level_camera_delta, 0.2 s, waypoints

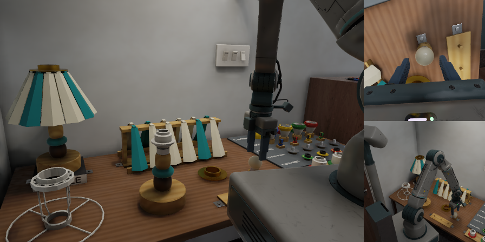R 241 295 733, 0 100 1, 27 1 -96, 58. Base. Camera 1157, 1 26 96, 100 -2 0

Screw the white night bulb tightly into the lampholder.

R500525500 B500500500
